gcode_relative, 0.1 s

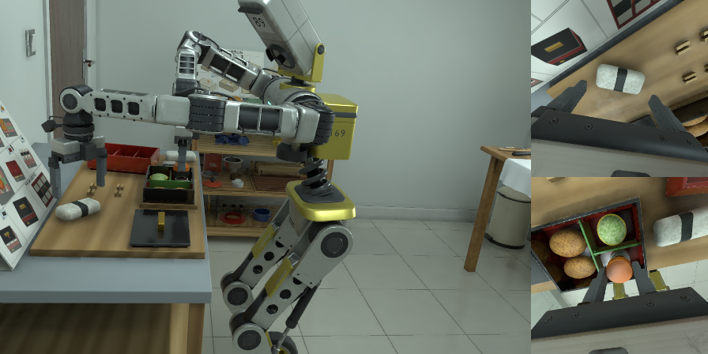R 357 28 94, 0 0 -100, -5 -100 0, 44. L 604 225 92, 0 0 -100, -72 -69 0, 110. Base. Camera 439 1413 537, -22 -92 -32, -98 20 10

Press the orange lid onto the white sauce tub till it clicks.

T1 G91 G1 X-0.4 Y-0.1 Z-6.6 A0.0 B0.0 C0.0 S34.0
